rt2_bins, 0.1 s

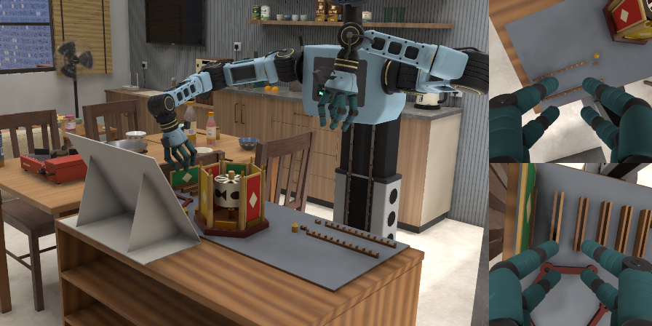R 417 -395 111, -31 14 -94, -13 97 19, 22, tips 18 -19 131, 19 19 131, -19 19 131, -19 -19 131. L 409 185 334, 16 -6 -98, -35 -94 0, 24, tips 19 20 131, 19 -20 131, -19 -20 131, -19 20 131. Base. Camera 1582 962 590, -71 -66 -25, -68 73 2

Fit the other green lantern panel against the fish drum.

0 132 117 124 120 135 122 204 128 128 128 128 128 128 128 128 128 128 128 128 128 128 128 128 128 128 201 128 128 128 128 128 128 128 128 128 128 128 128 128 128 128
